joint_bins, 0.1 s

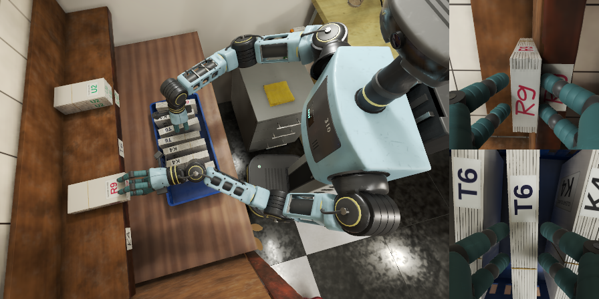R joints 62 24 -63 77 59 -90 113, 571 -120 87, 13 5 -99, 36 -93 0, 30, tips 19 -23 131, 19 24 131, -19 23 131, -19 -24 131. L joints 20 -4 -19 89 -64 -39 60, 684 160 225, 97 26 2, 2 1 -100, 30, tips 19 23 130, 19 -23 131, -19 -23 131, -19 23 131. Torso joints 705. Base. Camera 374 262 857, 1 -34 -94, -100 -1 0

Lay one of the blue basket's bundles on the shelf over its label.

128 128 128 128 128 128 128 48 128 130 128 128 126 128 128 126 128 128 130 128 124 128 127 134 130 126 124 88 128 128 128 128 128 128 128 128 128 128 128 128 128 128 128 128
